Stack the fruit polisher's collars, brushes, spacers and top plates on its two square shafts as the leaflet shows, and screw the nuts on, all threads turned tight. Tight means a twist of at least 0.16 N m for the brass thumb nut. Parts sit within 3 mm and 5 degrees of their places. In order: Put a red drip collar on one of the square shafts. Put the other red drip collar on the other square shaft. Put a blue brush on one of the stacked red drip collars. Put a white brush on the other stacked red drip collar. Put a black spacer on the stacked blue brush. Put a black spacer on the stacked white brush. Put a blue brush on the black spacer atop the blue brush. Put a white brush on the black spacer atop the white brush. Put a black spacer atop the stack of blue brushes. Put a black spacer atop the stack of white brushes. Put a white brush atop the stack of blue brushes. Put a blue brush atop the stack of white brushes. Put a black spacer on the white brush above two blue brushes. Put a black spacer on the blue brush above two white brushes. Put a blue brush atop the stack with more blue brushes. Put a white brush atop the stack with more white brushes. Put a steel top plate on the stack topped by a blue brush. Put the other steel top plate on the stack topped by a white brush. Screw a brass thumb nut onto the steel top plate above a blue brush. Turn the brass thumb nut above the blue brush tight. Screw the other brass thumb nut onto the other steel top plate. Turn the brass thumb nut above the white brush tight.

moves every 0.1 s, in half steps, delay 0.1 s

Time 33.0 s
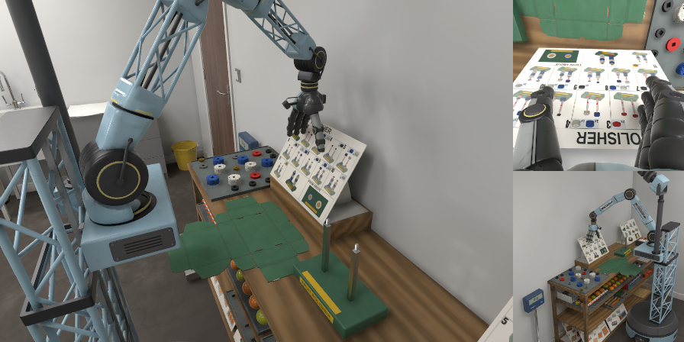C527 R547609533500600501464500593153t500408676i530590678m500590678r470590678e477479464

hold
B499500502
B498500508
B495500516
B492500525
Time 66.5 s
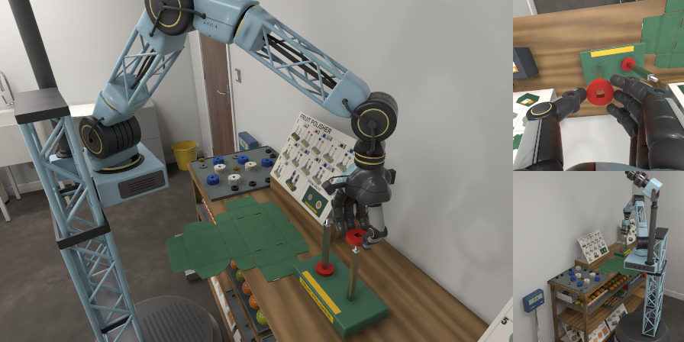C527 R561618405500600500476500597047t500467676i530528677m500537679r470527677e466495445

R497520499502502499500
R499528498
R500530500
R500526500
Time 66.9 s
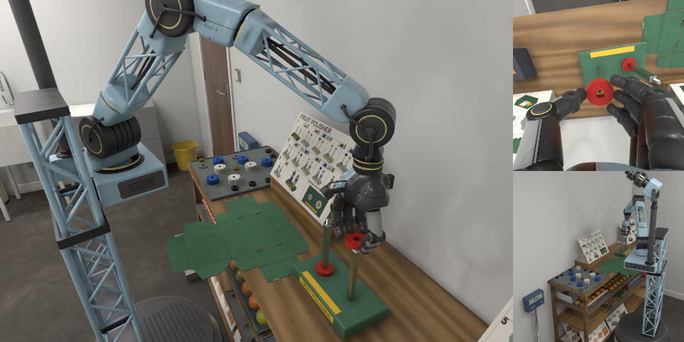C527 R560621405500600501477499597047t500467676i530528677m500537679r470527677e467497444

R498520501
R500518500
R500522500502498499500
R500530500502490499500
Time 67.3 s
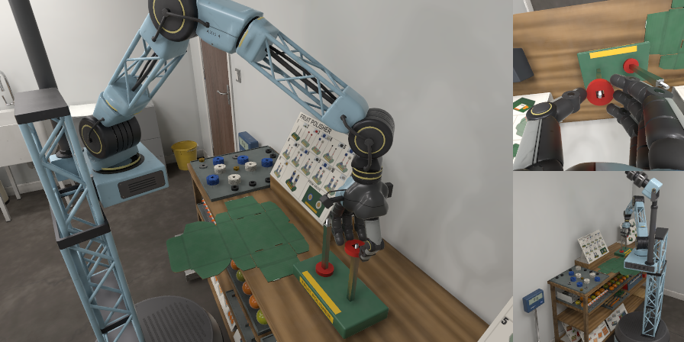C527 R560627405500600501477499597047t500467676i530528677m500537679r470527677e469499442

R500538500500482500500
R500540500500478500500
R500540500499480498500
R497540499503492491500
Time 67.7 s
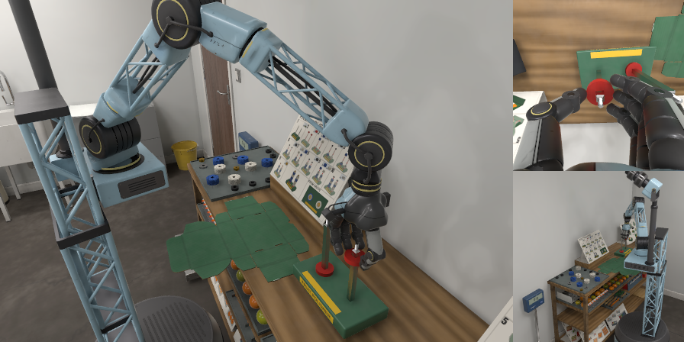C527 R561634405500600501466499594046t500467676i530528677m500537679r470527677e470502440

R494544499507502481500t500506499m500489498
R494546499511504474500i500499500
R492544498513502468500t500507498
R492542498512500464500e447506429
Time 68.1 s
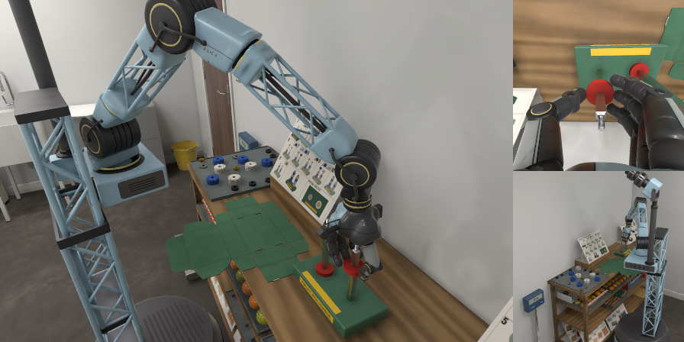C527 R560642405511599506464499593047t500467676i530528677m500536678r470527677e467503433

R493542497512498464500e447514425
R494542499511498469500t500507499
R496542500509500477500
R497542499
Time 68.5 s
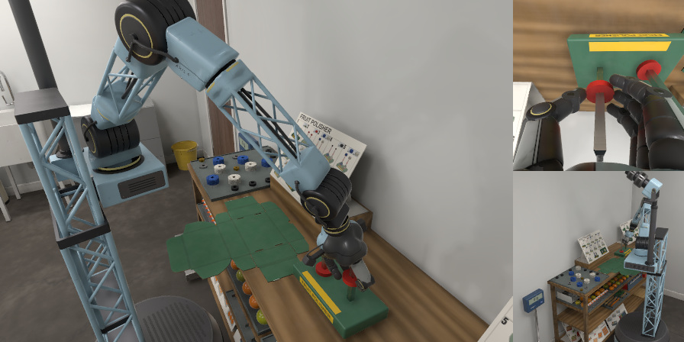C527 R560651404534593514463500593047t500467676i530527677m500536678r470527677e457506419

R498540501
R499540503m500491498
R500540500t500506498i500501500
R500532500m500492498
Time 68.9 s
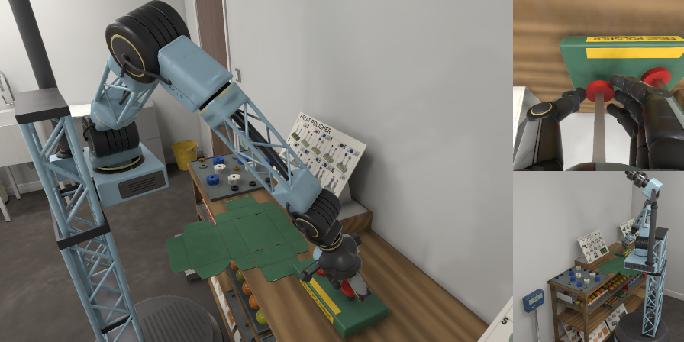C527 R560660404538591515464500593047t500467676i530527677m500536678r470527677e456512412

R500520500r500501500
R498508501t500506499m500490498
Rt500509498i500499500m500489498r500499500
hold
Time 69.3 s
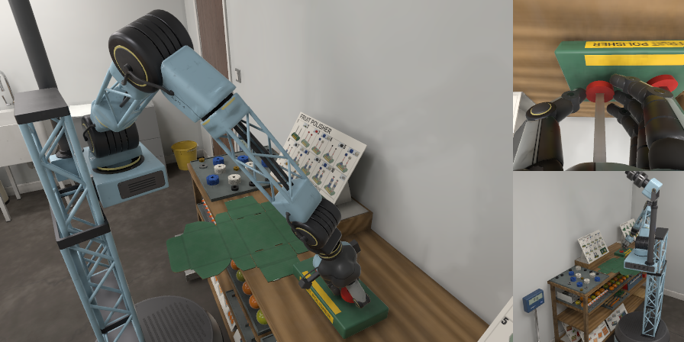C527 R560664404539591516464499593047t500467676i530527677m500536678r470527677e457515410

Rt500510498r500498500
Rt500507498m500492498r500499500
Rt500502500m500497500r500501500
Rt500499500i500501500m500501500
R500502500r500502500
R500500500t500499500i500502500m500501500r500502500
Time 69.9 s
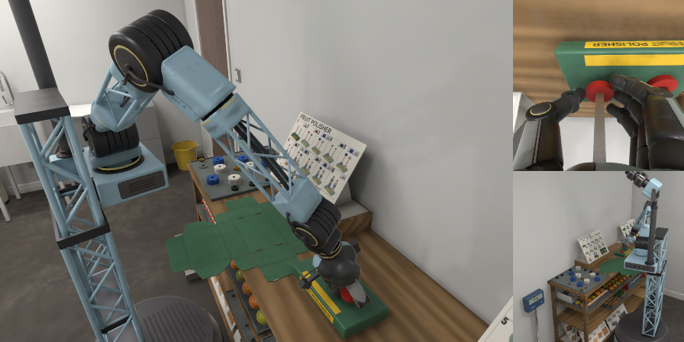C527 R560664404539591516464499593049t500465676i530527676m500537678r470527677e457515410

R500488500498500501500t500499500m500501500r500502500
R500474500497500507500t500497500i500505501m500503500r500504500
R501464502492498517500t500493500i500509501m500507500r500509501e526468552
R504462502489498526500t500490500i500513502m500509500r500513501
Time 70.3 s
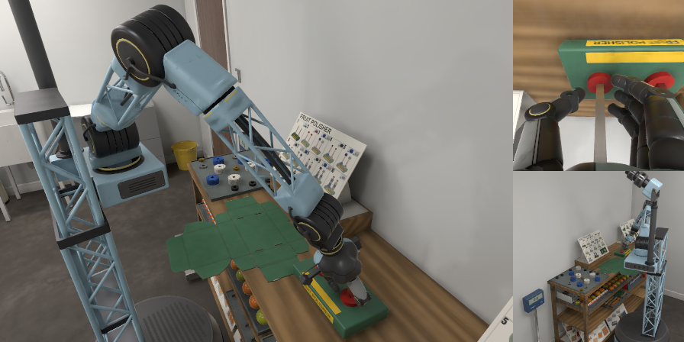C527 R559660404533593514463499593055t500462676i530532677m500541678r470532677e459512416

R507460503486500533500t500490500i500512501m500508500r500513501
R510454505484500539500i500509500
R512450507483500540500i500505500m500501500
R509454506484500539500m500499500
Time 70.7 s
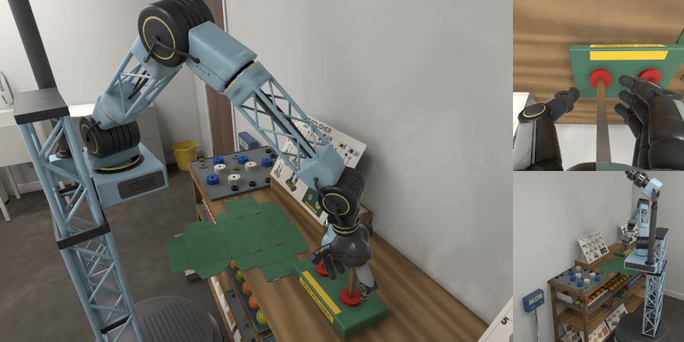C527 R559652404515599507463499593071t500454676i530544678m500548678r470544678e466508427

R504436502489500526500m500498500
R500414500493500514500m500498500
R497398502
R497394509
